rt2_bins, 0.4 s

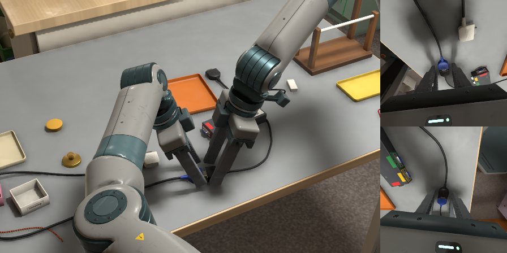R 461 -334 24, 25 17 -95, -55 83 0, 54. L 493 -315 25, -33 -22 -92, 55 -84 0, 54. Camera 183 463 860, 29 -70 -65, -92 -39 0

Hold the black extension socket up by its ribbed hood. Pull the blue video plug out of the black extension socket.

0 128 128 127 128 128 128 148 128 128 127 128 128 128 147
